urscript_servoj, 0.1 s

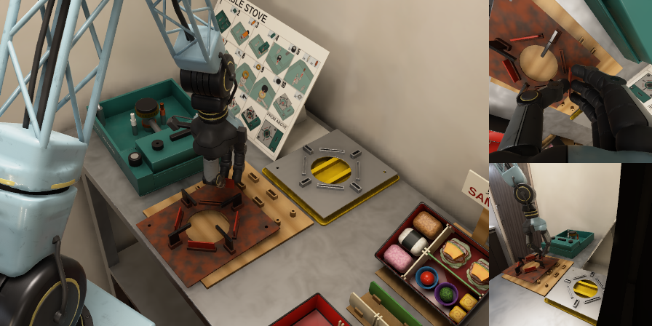R joints -10 32 0 124 -7 20 1, 604 84 103, 9 -2 -100, 96 27 8, 0, tips 0 -13 175, 30 10 178, 0 10 178, -30 9 178. Torso joints 589. Camera -116 -457 969, 61 41 -68, 56 -83 1
servoj([-0.1681, 0.5520, 0.0051, 2.1667, -0.1236, 0.3428, 0.0126])
rq_move(255)
set_thumb([0.000, -0.013, 0.175])
set_index([0.030, 0.010, 0.178])
set_middle([0.000, 0.010, 0.178])
set_ring([-0.030, 0.009, 0.178])
set_torso([0.589])

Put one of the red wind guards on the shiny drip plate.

servoj([-0.2184, 0.5898, -0.0967, 2.0824, -0.0336, 0.4198, 0.2086])
set_thumb([0.000, -0.007, 0.172])
set_index([0.030, 0.006, 0.177])
set_middle([0.000, 0.006, 0.177])
set_ring([-0.030, 0.006, 0.177])
